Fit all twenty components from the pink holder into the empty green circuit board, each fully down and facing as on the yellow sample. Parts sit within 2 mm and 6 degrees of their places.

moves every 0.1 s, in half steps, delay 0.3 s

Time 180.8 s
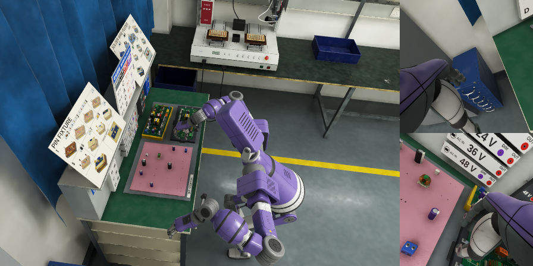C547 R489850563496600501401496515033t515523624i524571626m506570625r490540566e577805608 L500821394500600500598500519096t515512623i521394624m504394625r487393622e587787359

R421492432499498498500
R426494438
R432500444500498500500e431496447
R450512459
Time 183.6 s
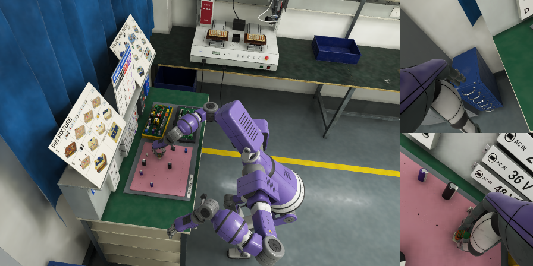C547 R458859533500600500401500511010t515532624i524557626m506557625r490540563e536810584 L500821394500600500598500519096t515512623i521394624m504394625r487393622e587787359

R550472564
R558484575r500501497
R561492580
R563494579
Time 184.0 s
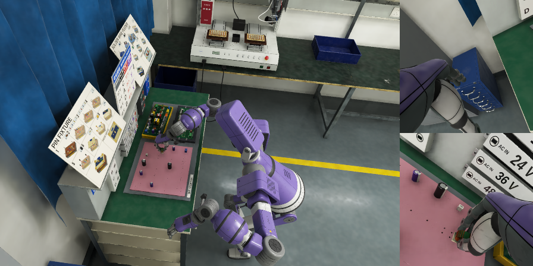C547 R464851540500600500401500511010t515532624i525556626m506557625r490540560e541806589 L500821394500600500598500519096t515512623i521394624m504394625r487393622e587787359

R564496581i498494498r500501498
R565496583
R563496579
R560502579
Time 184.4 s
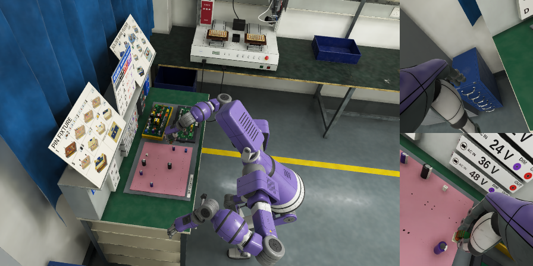C547 R477849557499600500401499511010t515532624i524556626m506557625r490541557e558806601 L500821394500600501598500519096t515512623i521394624m504394625r487393622e587787359

R553508571
R539516549
R524524530
R511522515
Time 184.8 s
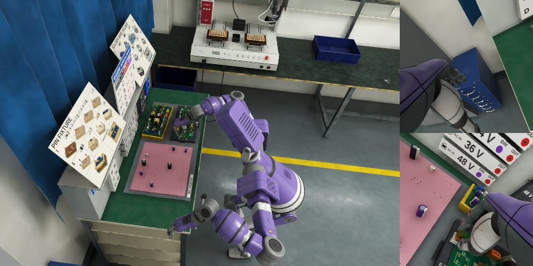C547 R490849574500600500401500511010t515532624i524556626m506557625r490542556e578805608 L500821394500600500598500519096t515512623i521394624m504394625r487393622e587787359

R504512507
R501504502
hold
hold
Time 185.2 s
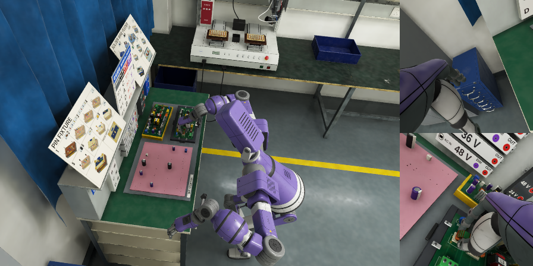C547 R495854580500600500401500511010t515532624i524556626m506557625r490542556e587804609 L500821394500600500598500519096t515512623i521394624m504394625r487393622e587787359

R497502499498504497500
R497504499496506493500
R496504500495508491500
R497504502495508491500
R498506501
